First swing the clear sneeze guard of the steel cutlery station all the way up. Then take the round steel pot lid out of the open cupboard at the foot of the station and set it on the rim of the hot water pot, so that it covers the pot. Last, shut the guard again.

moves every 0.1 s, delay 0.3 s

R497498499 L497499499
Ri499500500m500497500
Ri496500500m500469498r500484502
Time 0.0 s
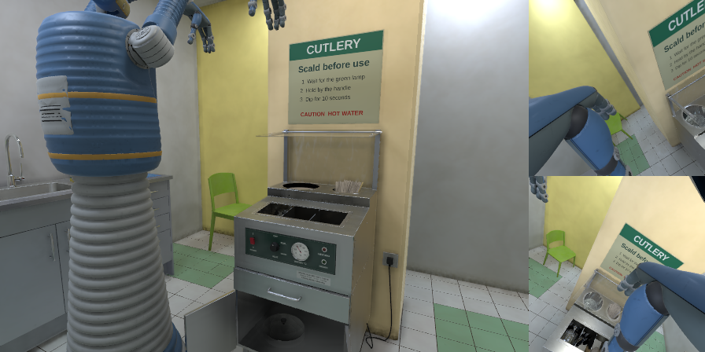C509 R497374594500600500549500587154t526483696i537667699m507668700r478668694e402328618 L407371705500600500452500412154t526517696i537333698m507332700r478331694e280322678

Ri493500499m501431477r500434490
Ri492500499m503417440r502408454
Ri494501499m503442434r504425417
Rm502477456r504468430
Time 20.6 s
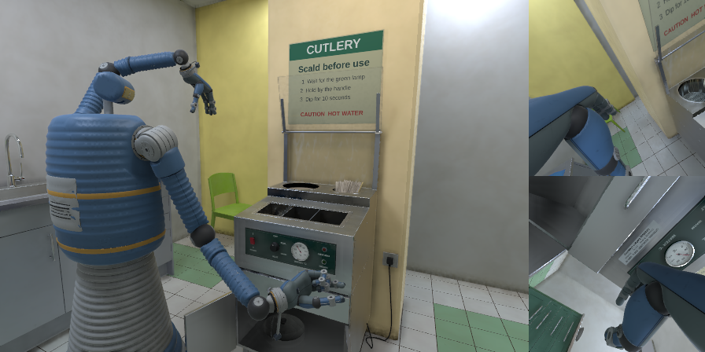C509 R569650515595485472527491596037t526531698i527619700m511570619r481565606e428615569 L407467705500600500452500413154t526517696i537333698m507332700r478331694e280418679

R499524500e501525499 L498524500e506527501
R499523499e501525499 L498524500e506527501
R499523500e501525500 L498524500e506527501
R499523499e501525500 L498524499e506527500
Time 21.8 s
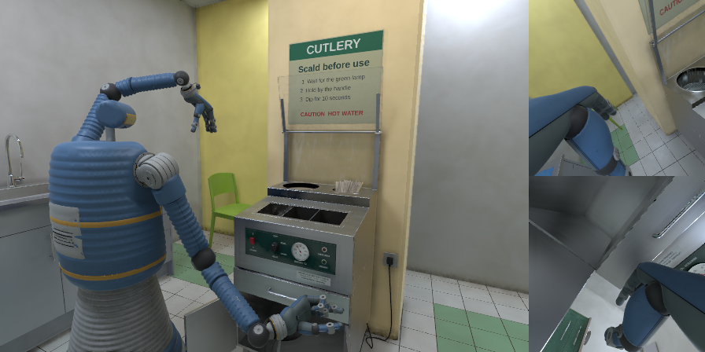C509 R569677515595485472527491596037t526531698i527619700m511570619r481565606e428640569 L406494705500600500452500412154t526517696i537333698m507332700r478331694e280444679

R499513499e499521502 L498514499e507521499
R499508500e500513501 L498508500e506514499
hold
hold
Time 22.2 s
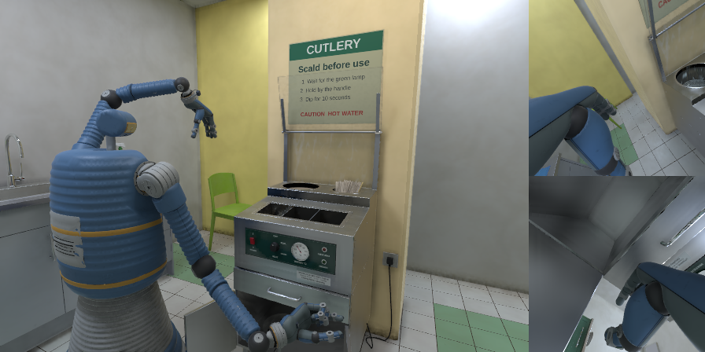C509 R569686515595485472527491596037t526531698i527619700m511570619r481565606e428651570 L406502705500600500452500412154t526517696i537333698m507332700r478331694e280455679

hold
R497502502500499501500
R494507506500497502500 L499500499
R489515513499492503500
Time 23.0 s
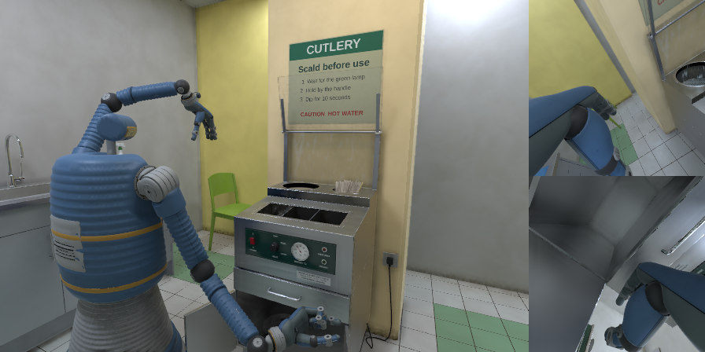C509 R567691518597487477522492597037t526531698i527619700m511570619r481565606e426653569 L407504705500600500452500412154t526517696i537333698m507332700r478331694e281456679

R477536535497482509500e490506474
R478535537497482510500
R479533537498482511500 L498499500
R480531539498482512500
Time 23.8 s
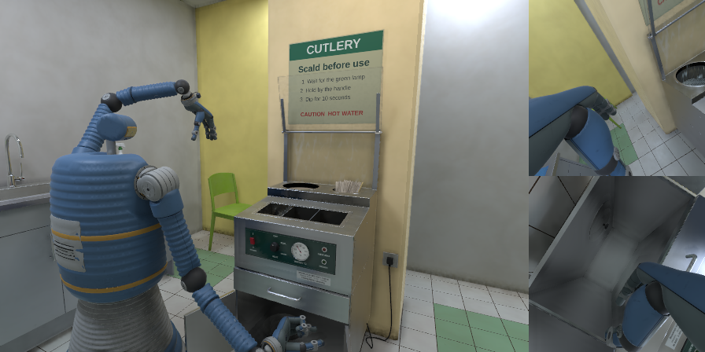C509 R551720547597510521479499598037t526531698i527619700m511570619r481565606e420657554 L406504705500600500452500412154t526517696i537333698m507332700r478331694e281456679

R481524546498487511500e501500500
R482522547498489511500e502499506
R482521549498490510500e502499509
R482520550499491509500e501498512
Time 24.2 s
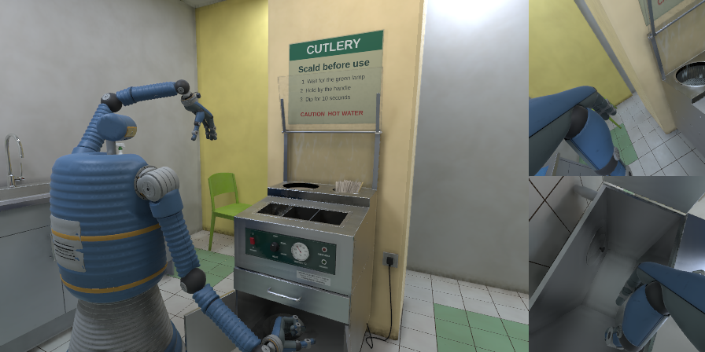C509 R544730564590523536463498593037t526531698i527619700m511570619r481565606e419657554 L406504705500600500452500412154t526517696i537333698m507332700r478331694e281456679

R482519551498492508500e500499515
R482518551498494507500e498499518
R483517552498494506500e497498520
R482518552498495505500e496498522
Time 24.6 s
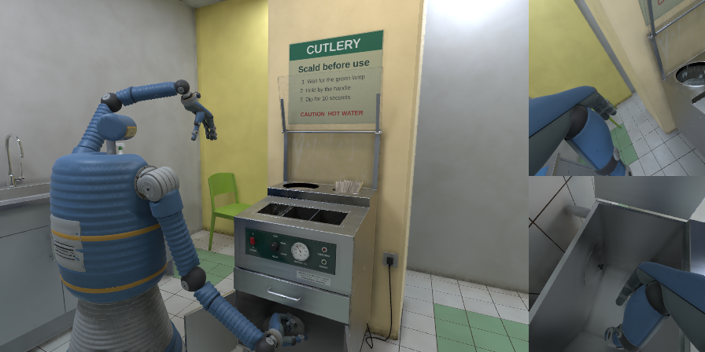C509 R538739580583533545454496589037t526531698i527619700m511570619r481565606e419657557 L406504705500600500452500412154t526517696i537333698m507332700r478331694e281456679

R482517552497496504500e495498523
R482516554497497504500e493497525
R482516554496498503500e492496525
R482516553496498503500e492496525
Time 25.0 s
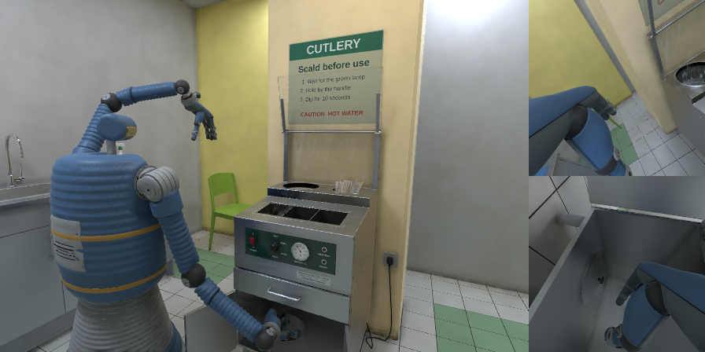C509 R531747602577540549448495585037t526531698i527619700m511570619r481565606e417656567 L406504705500600500452500412154t526517696i537333698m507332700r478331694e281456679

R482516553496499502500e492496525
R483514548497500501500
R485512543497500501500
R489508530
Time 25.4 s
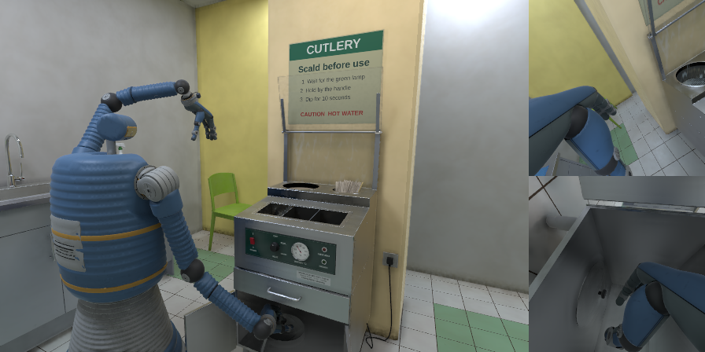C509 R524754621575545549447497584037t526531698i527619700m511570619r481565606e413655576 L406504705500600500452500412154t526517696i537333698m507332700r478331694e281456679

R493504521498499501500
R496501509
hold
R499498500500500500500
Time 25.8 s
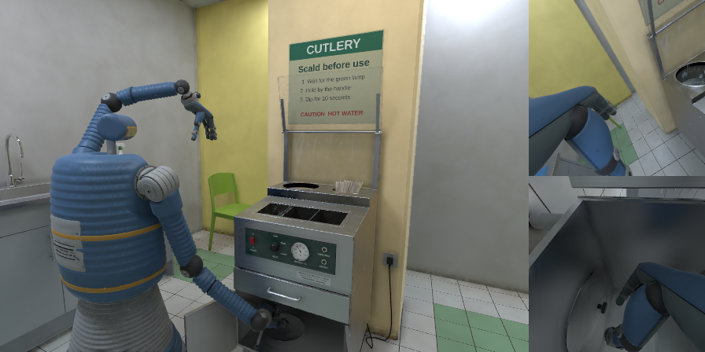C509 R520759634574547547447500585037t526531698i527619700m511570619r481565606e411654583 L406504705500600500452500412154t526517696i537333698m507332700r478331694e281455678

hold
hold
hold
hold
R501498500
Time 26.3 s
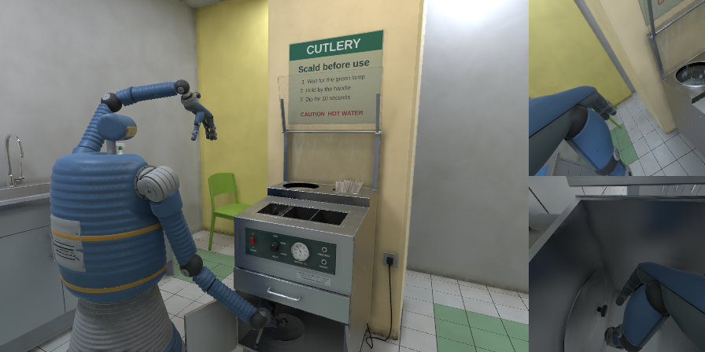C509 R520759635574548547446500584037t526531698i527619700m511570619r481565606e410653583 L406504705500600500452500412154t526517696i537333698m507332700r478331694e281455678

hold
R501497500
R500497500
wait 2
R500500504t500505501i500495500
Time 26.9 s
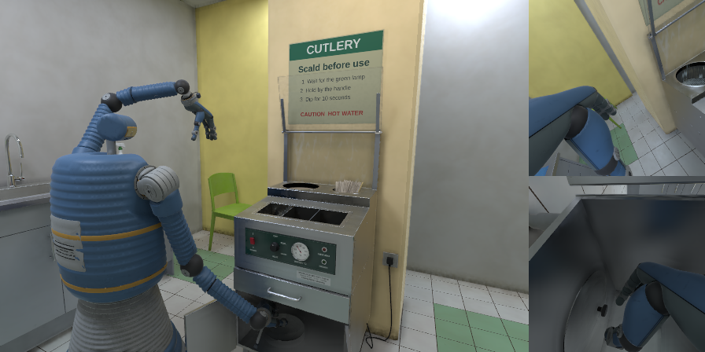C509 R520759635574548547446500584037t526531698i527619700m511570619r481565606e411653583 L407504705500600500452500412154t526517696i537333698m507332700r478331694e281456678

R501503509t500506500
R503508518t500507500i500494500
R505512524t500506500i501494500
R506514524t500505500i501494500
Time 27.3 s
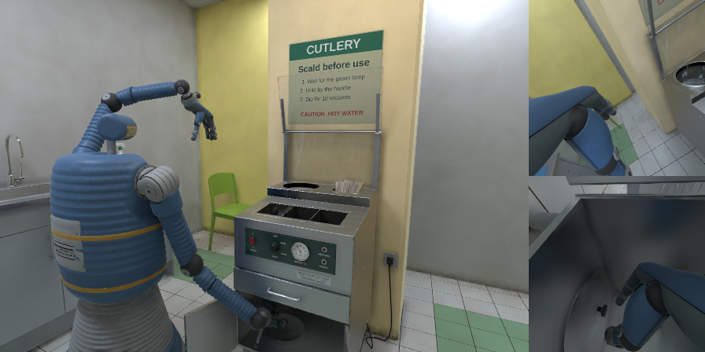C509 R520759636574548547446500584033t527534698i527616700m511570619r481565606e411653583 L406504705500600500452500412154t526517696i537333698m507332700r478331694e281456678

R506515519t500504500i501494500
R506515513t500504500i500494500
R505514508t500504500i500494500
R505510503t500504500i500494500
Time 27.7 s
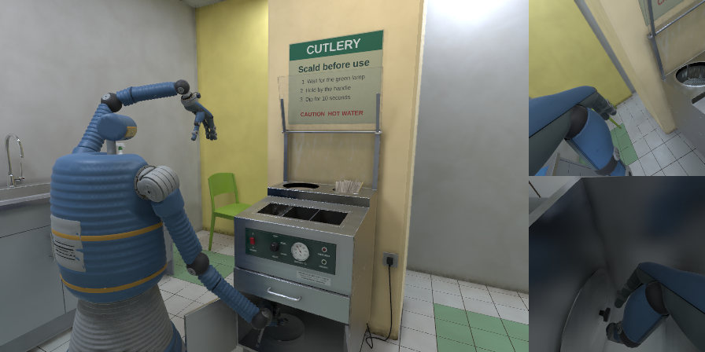C509 R522764644575547547447500585023t526541698i528609700m511570619r481565606e418652583 L407504705500600500452500412154t526517696i537333698m507332700r478331694e281455678

R503506501t500499500i501494500
Rt500500499i500498500
Rt501511498i501490497m500500498r500500498
Rt503522495i503481494m500499495r500500495
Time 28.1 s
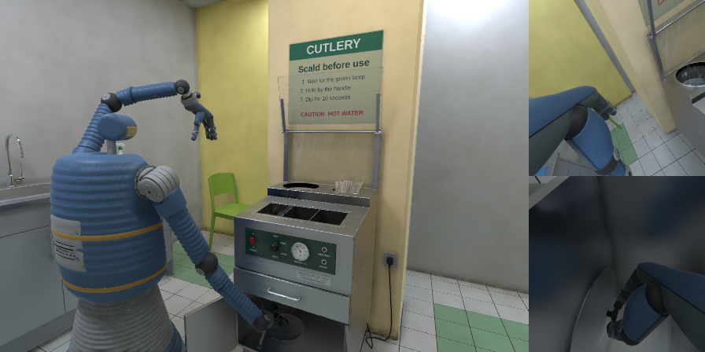C509 R525770647575547547447500585016t526545698i528603700m511570619r481565606e429649579 L407504705500600500452500412154t526517696i537333698m507332700r478331694e280455678

Rt503525494i504478493m500499495
Rt502518495i502484495m500500495r500500495
Rt502519495i502482494m500500495r500500495
R499495500t503522494i503479493m500500495r500501495
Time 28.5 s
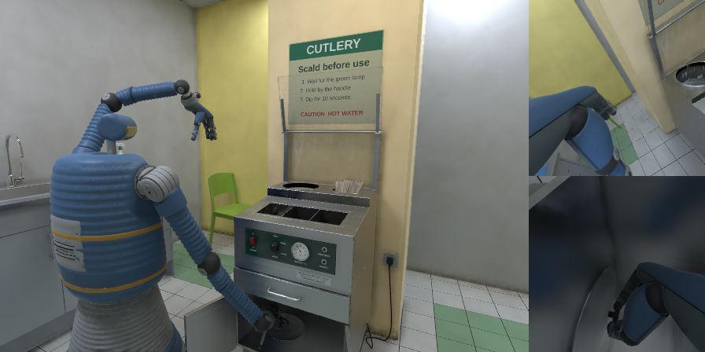C509 R525771647574548547446500584013t526546698i529601700m511570616r481565603e432649577 L406504705500600500452500412154t526517696i537333698m507332700r478331694e281455678

R499491500t503516496i503485495m500500495r500501496
R499485500t503512497i502489497m500500495r500501496
R500481500t502515496i502486496m500500495r500501496e479504511
R500482500t501517495i502483495m500500495r500501496e482504509
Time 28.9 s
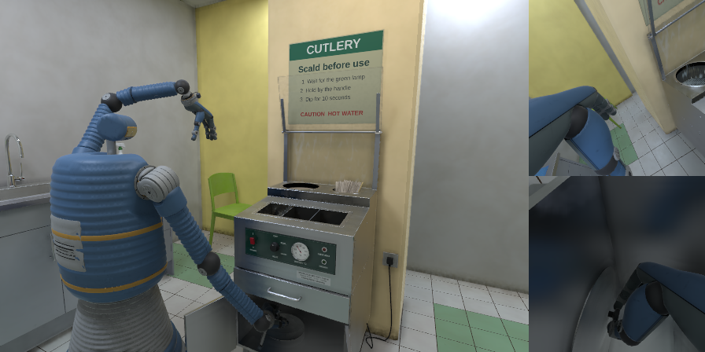C509 R525771647574548547446500584013t526546698i529601700m511570609r481565597e432649577 L407504705500600500452500412154t526517696i537333698m507332700r478331694e281455678

R499485500t501520494i503480494m500501497r500502497
Rt501523494i503478494m500502498r500502498
Rt501525493i504475492
Rt501526492i504474491m500501499
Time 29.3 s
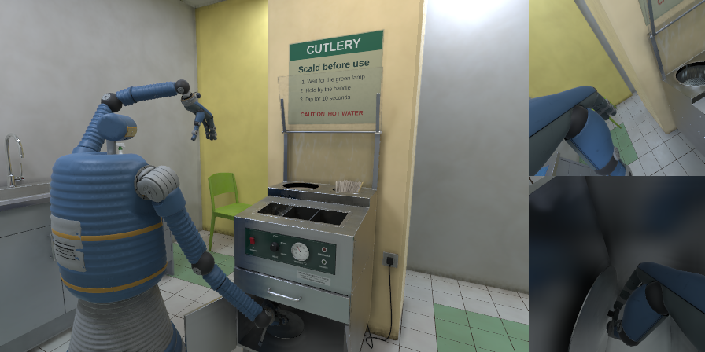C509 R525765647573549547446500584014t528546697i529601700m511570602r481567591e423650583 L406504705500600500452500412154t526517696i537333698m507332700r478331694e281455678

hold
hold
R500495495
R500493488
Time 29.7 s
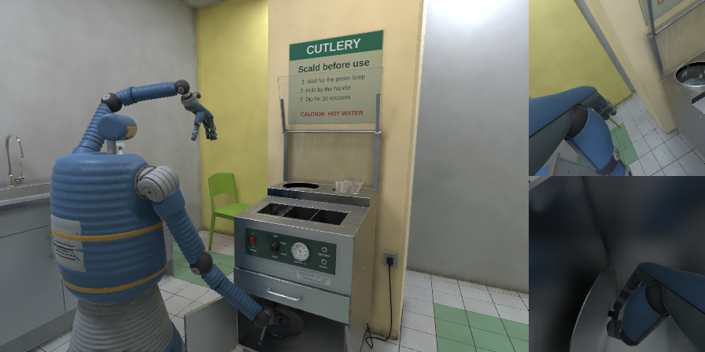C509 R525764647574548547446500584014t527546697i529601700m511572601r481569590e422651583 L407504705500600500452500412154t526517696i537333698m507332700r478331694e281455678

R500489477
R500486467
R500482457
R500480451e486508485
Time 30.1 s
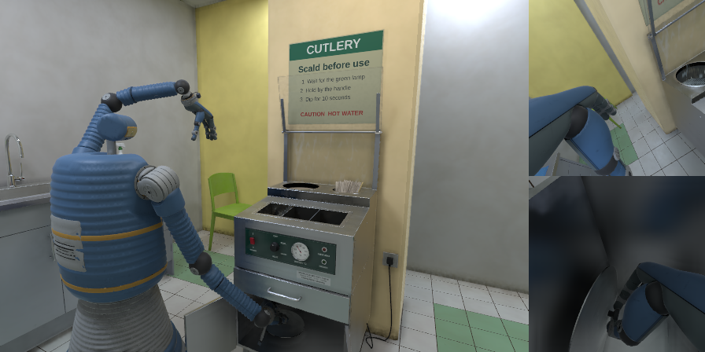C509 R525763645574548547446500584014t527546697i529601699m511572601r481569590e421651583 L407504705500600500452500412154t526517696i537333698m507332700r478331694e281455678

R500478447e487509482
R500478446e490508480
R500478446e492507480
R500477446e494507479
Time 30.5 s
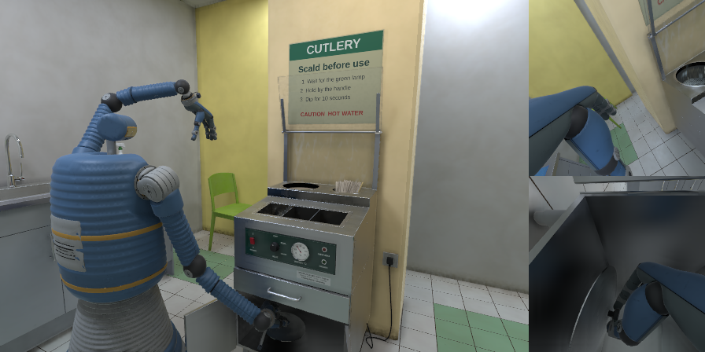C509 R525757627574549547446500584014t527546697i529601699m511572601r481569590e413654579 L406504705500600500452500412154t526517696i537333698m507332700r478331694e281455678

R501477446e496506478
R500476446e498506477
R500476446e499505477
R500475446e500505476
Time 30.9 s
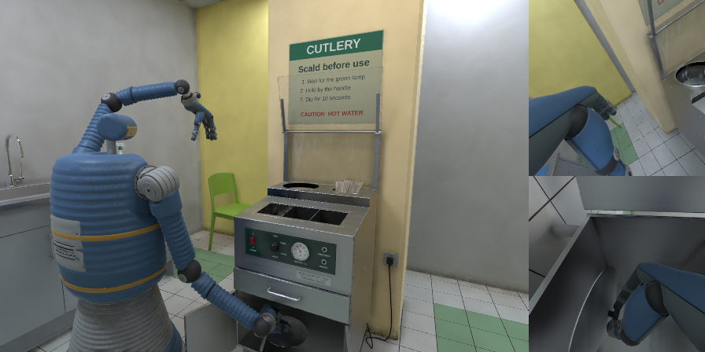C509 R524749607574549547446500584014t527546697i529601699m511572601r481569590e409657572 L406504705500600500452500412154t526517696i537333698m507332700r478331694e281455679

R500474447e501504476
R500473446e502504475
R499471448e502503475
R498471448e502503476
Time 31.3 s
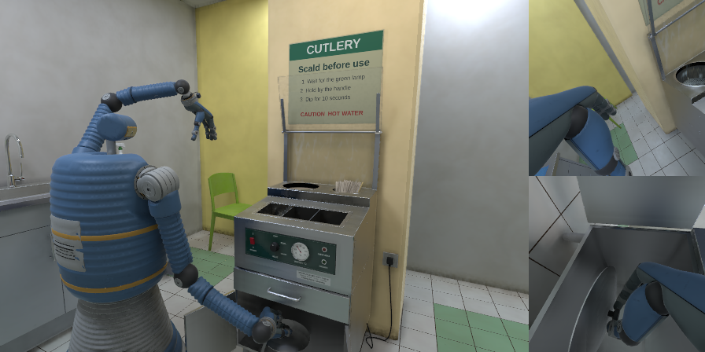C509 R524742590574549547446500584014t527546697i529601699m511572601r481569590e408658566 L406504705500600500452500412154t526517696i537333698m507332700r478331694e281455679

R498468451e501502478
R497466452501501499500e500502479
R496463454501502499500e498501482
R494461456500503499500e496501484
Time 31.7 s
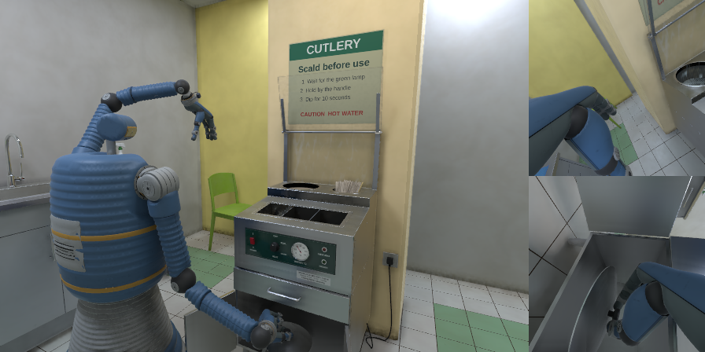C509 R524733571574549547446500584014t527546697i529601699m511572601r481569590e407659558 L406504705500600500452500412154t526517696i537333698m507332700r478331694e281456679

R494458459500504499500e493501486
R493456461500505499500e485502478
R492455462501505499500e478502470
R491454464501506499500e475501467
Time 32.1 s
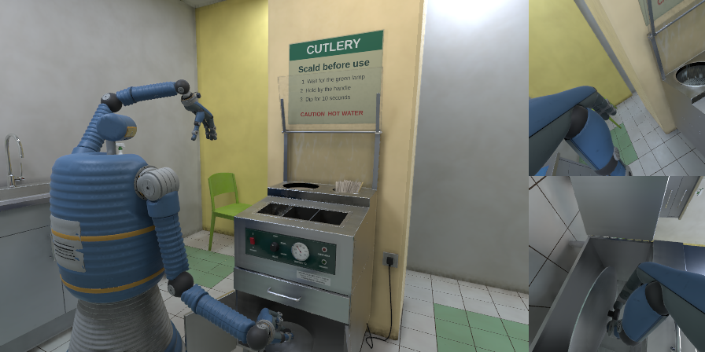C509 R522718553575549544449500586014t527546697i529601699m511572601r481569590e405660550 L406504705500600500452500412154t526517696i537333698m507332700r478331694e281456679

R490454465502506498500e475499467
R490453466502507498500e476498469
R491453465501507498500e482498476
R491454466501507498500e489499484
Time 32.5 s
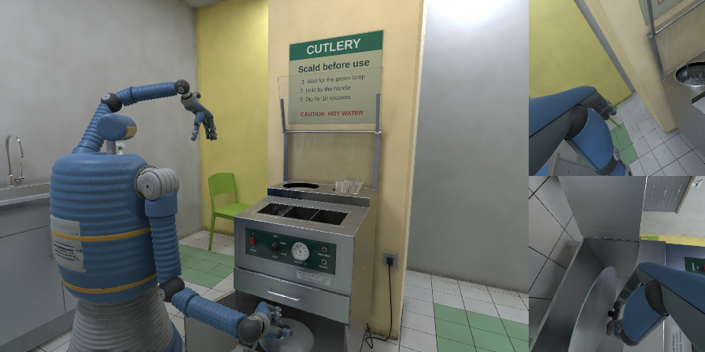C509 R519704541578549539455500589014t527546697i529601699m511572601r481569590e399660542 L406504705500600500452500412154t526517696i537333698m507332700r478331694e281456679

R492458468501507498500e491498485
R493464473501506499500e486496477
R495473480501504499500e487496478
R496481486501503499500e492497485
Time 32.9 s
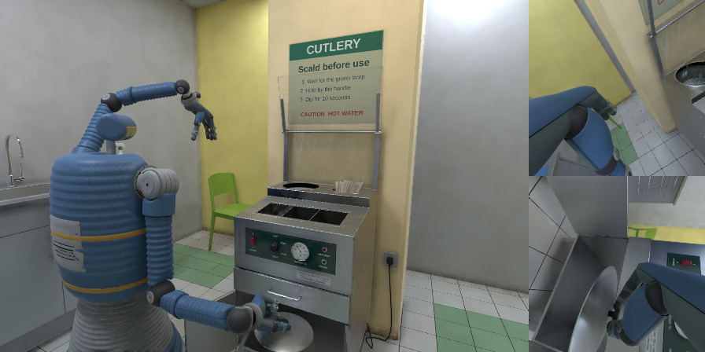C509 R516688528581549532463501593014t527546697i529601699m511572601r481569590e391660534 L406504705500600500452500412154t526517696i537333698m507332700r478331694e281456679

R498490493
hold
hold
hold
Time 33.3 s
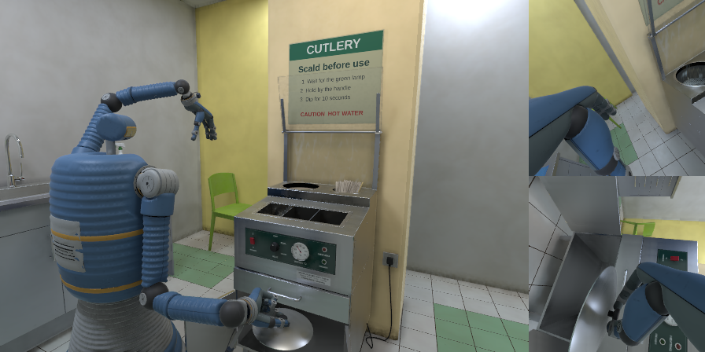C509 R515679521583549528468500595014t527546697i529601699m511572601r481569590e387659526 L406504705500600500452500412154t526517696i537333698m507332700r478331694e281456679

R499497500500500499500
hold
R499495500 L498496499
R499491499e501493500 L498491499e504494500
R499484499e501486499 L498485499e504487500
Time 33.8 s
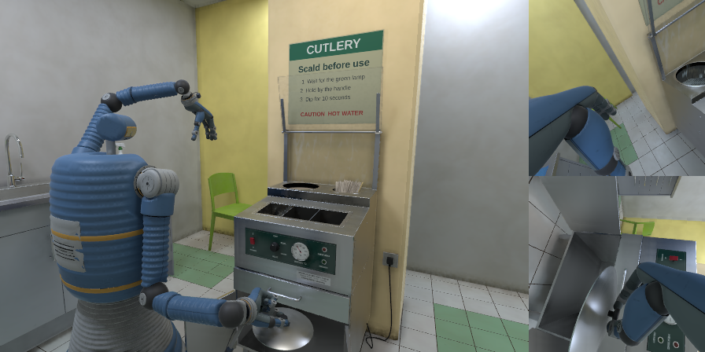C509 R515679521583548528468500595014t527546697i529601699m511572601r481569590e387659527 L407504705500600500452500412154t526517696i537333698m507332700r478331694e281456679

R499477499e501478499 L498478500e504480501
R499473500e501476500 L498474500e504477500
R499469500e502475500 L498469500e505475499
R499469500e502475500 L498469499e505475499
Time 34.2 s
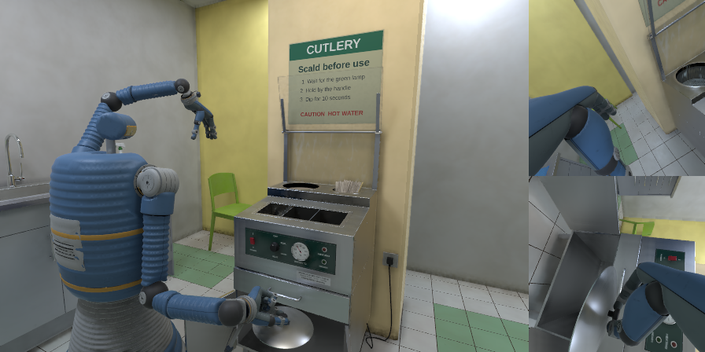C509 R515676521584547528468500595014t527546697i529601699m511572601r481569590e387655526 L407501704500600500452500412154t526517696i537333698m507332700r478331694e281452679

R499469500e502475499 L498470499e505475499
R499472500e502475500 L498472499e505476500
R499472500e502475500 L499473500e505476500
R499474499e502475500 L498475500e504476500
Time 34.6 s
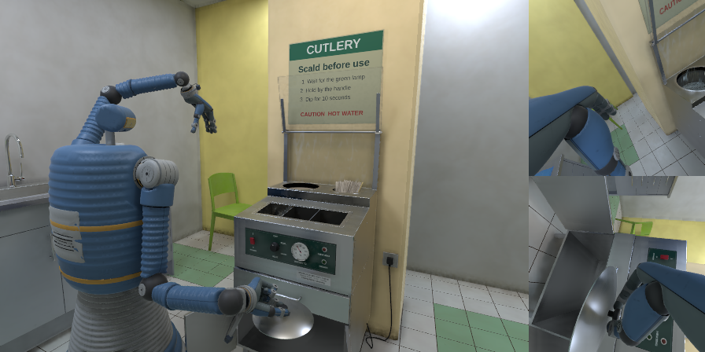C509 R515666521583548528468500595014t527546697i529601699m511572601r481569590e387645526 L406491705500600500452500413154t526517696i537333698m507332700r478331694e281443679

R499473499e501475500 L498475500e504476500
R499475500e501475500 L498475499e503476500
R499473500e501475500 L498473499e504476500
R499473500e501475500 L498473499e504476500
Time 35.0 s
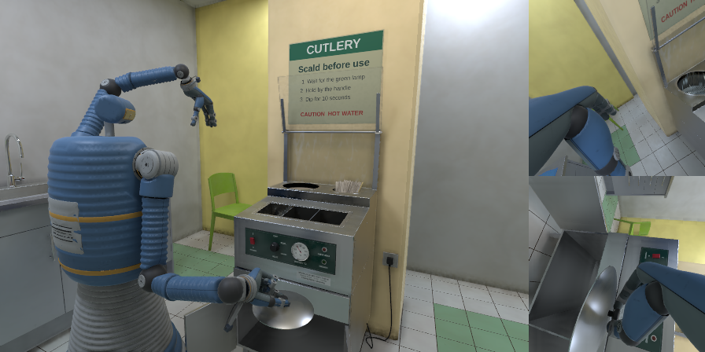C509 R515657521583548528468500595014t527546697i529601699m511572601r481569590e387639526 L407482705500600500452500412154t526517696i537333698m507332700r478331694e281436679

R499473499e501475500 L498474500e504476500
R499473500e501475500 L498474500e504476500
R499473500e501475500 L498474500e504476500
R499473500e501475500 L498474499e504476500
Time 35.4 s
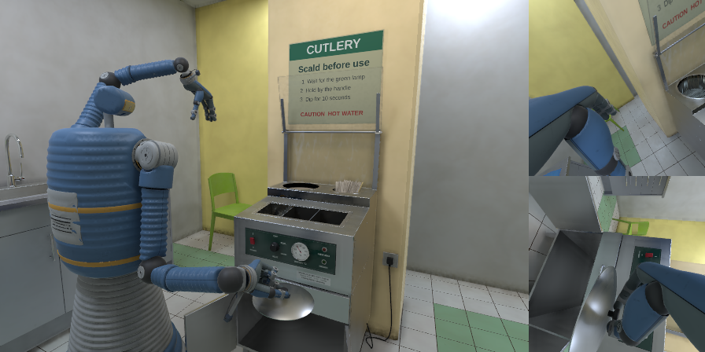C509 R515649521583548528468500595014t527546697i529601699m511572601r481569590e387630526 L407474705500600500452500413154t526517696i537333698m507332700r478331694e281427679

R499473499e502475500 L498474499e504476500
R499473499e502475500 L498474499e504476500
R499473500e502475500 L498473500e504476500
R499473500e501475500 L498473500e504476500
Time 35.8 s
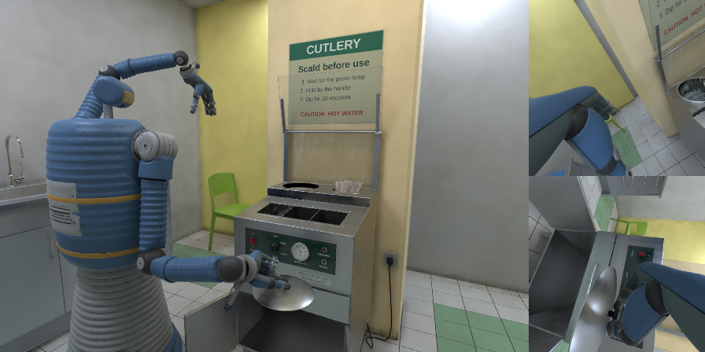C509 R515638521583548528468500595014t527546697i529601699m511572601r481569590e387618526 L407463705500600500452500412154t526517696i537333698m507332700r478331694e281415679

R498474500e501475500 L498474500e504476501
R498477499e501475500 L498478499e504476501
R498482500e500478500 L498483499e503480502
R499488500e501486500 L498489499e503487501
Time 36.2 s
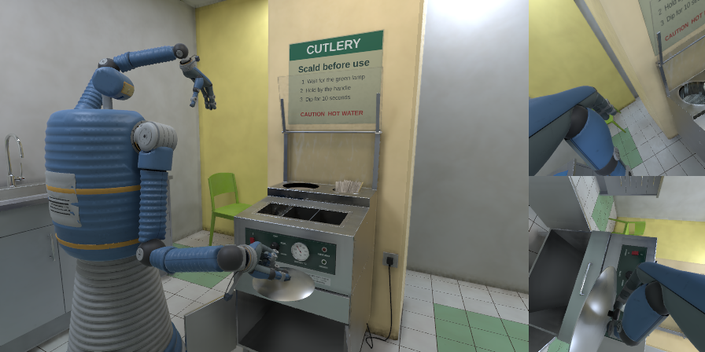C509 R515629521583548528468500595014t527546697i529601699m511572601r481569590e387609526 L407454705500600500452500413154t526517696i537333698m507332700r478331694e281406679

hold
hold
hold
hold
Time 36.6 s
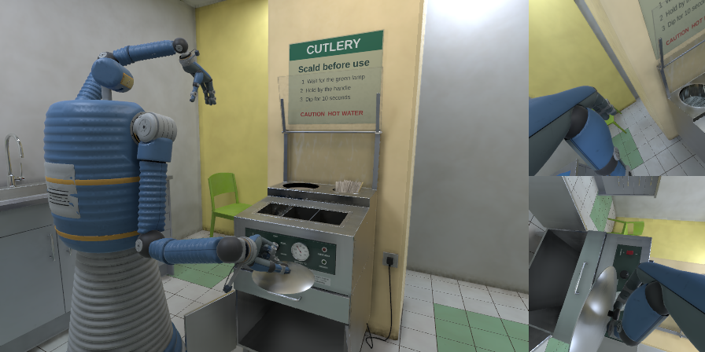C509 R515624521583548528468500595014t527546697i529601699m511572601r481569590e386604526 L407449705500600500452500412154t526517696i537333698m507332700r478331694e281401679

hold
hold
R499491500500501500500
R499484502500503500500
R500470506500505500500
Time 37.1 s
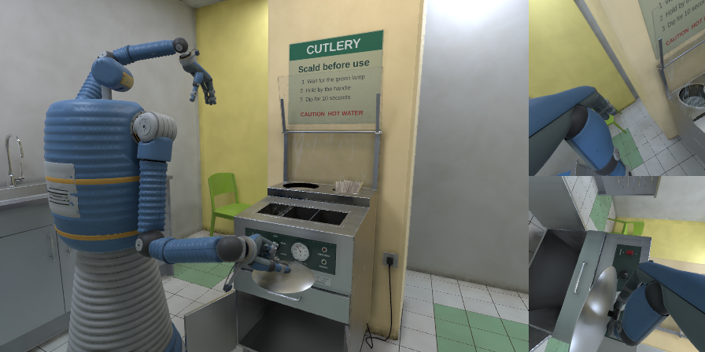C509 R515624521583548528468500595014t527546697i529601699m511572601r481569590e386603527 L407449705500600500452500413154t526517696i537333698m507332700r478331694e281401679

R500459510500507500500e499502512 L497499500
R502446515500508499500e501502513
R502441520500508499500e504502514
R503439528501507499500e510502517
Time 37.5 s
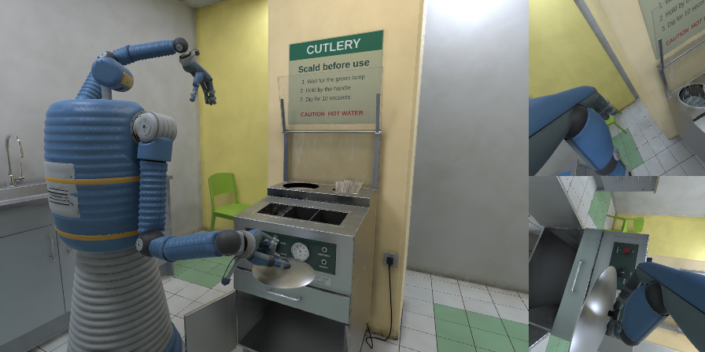C509 R515616522585548523474500596014t527546697i529601699m511572601r481569590e386604530 L407449705500600500452500412154t526517696i537333698m507332700r478331694e281401679

R505441534501506499500e515502517
R508446540e520502517
R509450544501502498500t500526492e523502517
R510456548e525501518
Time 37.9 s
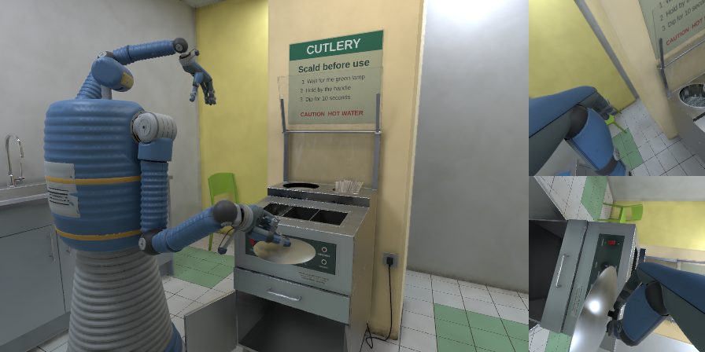C509 R516598529586549515483501598014t527546697i529601699m511572601r481569590e387605533 L406449705500600500452500412154t526517696i537333698m507332700r478331694e281401679

R510459551502499498500e527501520
R511464555e528499521
R511468557502496499500e528498522
R512472559501495499500e528498523 L498498499
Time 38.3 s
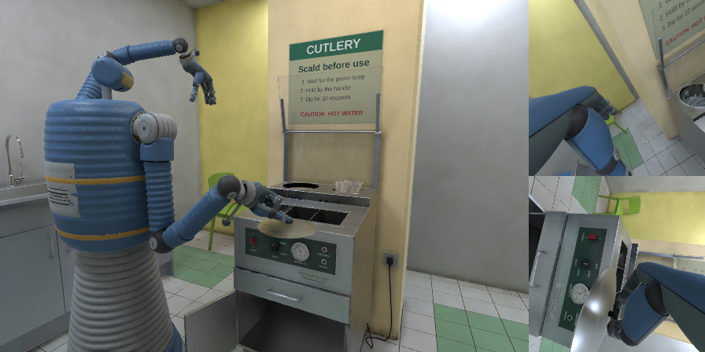C509 R520581545587549511487501599014t527547697i529601699m511572601r481569590e394605539 L407449705500600500452500412154t526517696i537333698m507332700r478331694e281401679

R512476560501495499500e527496525
R512480562501494499500e524496526
R512482563502494499500e523495527
R512484563502493499500e521495528
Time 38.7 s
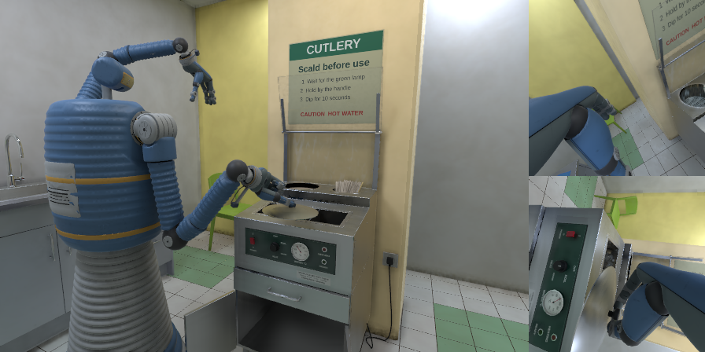C509 R525570569586549514484501599014t526547697i529601699m511572601r481569590e407604549 L407449705500600500452500412154t526517696i537333698m507332700r478331694e281400679

R512487563502493499500e520494528
R513488563501493499500e518493529
R513490563501494499500e517492529
R513492564501494499500e515492529
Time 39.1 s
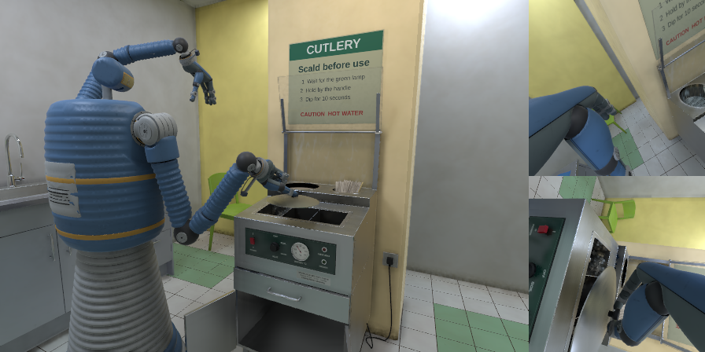C509 R531564592585549519478501598014t526547697i529601699m511572601r481569590e415602559 L407449705500600500452500412154t526517696i537333698m507332700r478331694e281400679

R512493564502493499500e514492529
R512494565502493499500e513491529
R512495564502493499500e513489529
R513497565501494499500e512489529
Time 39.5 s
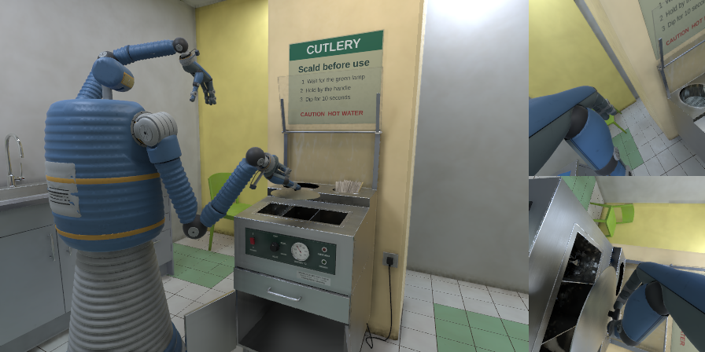C509 R535562612584549523473501596014t526547697i529601699m511572601r481569590e420600566 L407449705500600500452500412154t526517696i537333698m507332700r478331694e280400679

R513498564501494499500e507485541
R512499565501494499500e499478561
R512499565501494499500e491469578
R511500565501495499500e487462583
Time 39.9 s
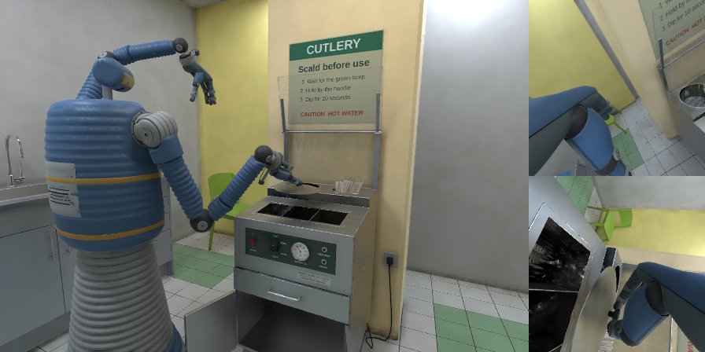C509 R541561639582549529467501594014t526547697i529601699m511572601r481569590e426595580 L407449705500600500452500412154t526517696i537333698m507332700r478331694e280400678

R511501564501495499500e486457580
R509501560500496499500e489460565
R508500555500496499500e496469543
R506500547t502526492e501480524
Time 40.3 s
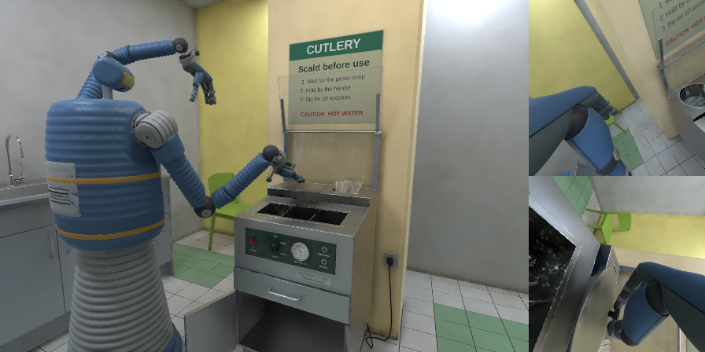C509 R547561662581548535461500592014t526547697i529601699m511572601r481569590e423583608 L407449705500600500452500412154t526517696i537333698m507332700r478331694e280400678

R506501541500498500500e501481521
R505501536500498500500e498479524
R504500534e499479522
R503501533501498499500e502485515
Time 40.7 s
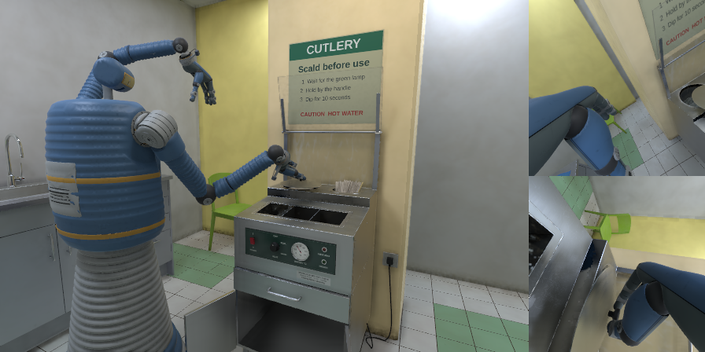C509 R550562678580548537458500591014t526547697i529601699m511572601r481569590e422575619 L407449705500600500452500412154t526517696i537333698m507332700r478331694e280400678

R503501532501498499500e505489509
R503501529e506491506
R502501525500498499500
R501500519
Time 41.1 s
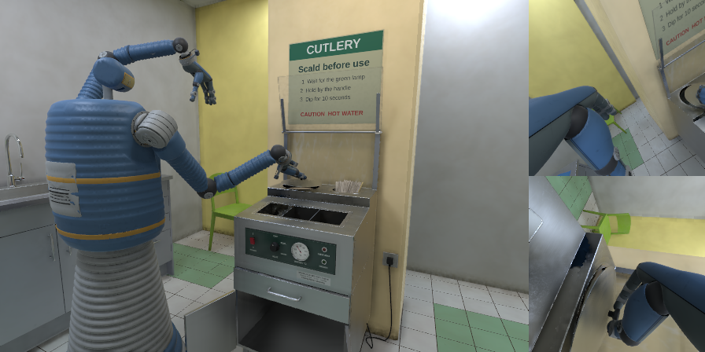C509 R553563692579548538456500590014t526547697i529601699m511572601r481569590e422567627 L407449705500600500452500412154t526517696i537333698m507332700r478331694e280400678

R500500513
R499499507
R498499503501499500500
hold
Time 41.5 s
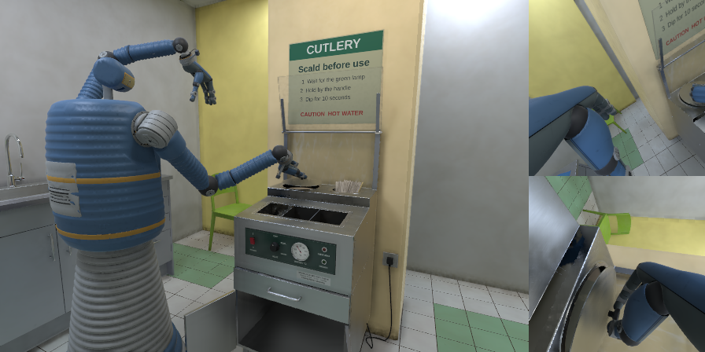C509 R555563699579548539455501589014t526547697i529601699m511572601r481569590e423565628 L407449705500600500452500413154t526517696i537333698m507332700r478331694e280400678

hold
hold
hold
hold
